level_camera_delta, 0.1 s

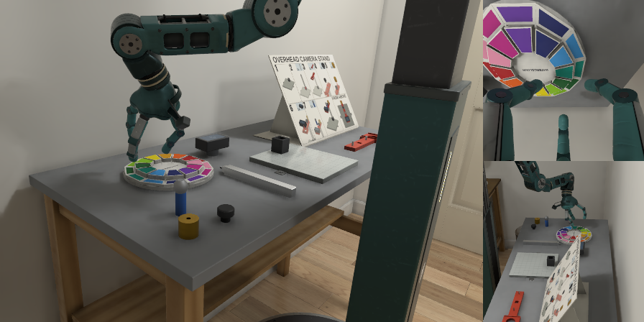R -201 237 780, -30 92 26, -92 -20 -35, 77, tips 0 -47 153, 41 24 153, -41 23 152. Base. Camera 317, 2 32 95, 100 -5 0

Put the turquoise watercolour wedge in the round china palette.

done
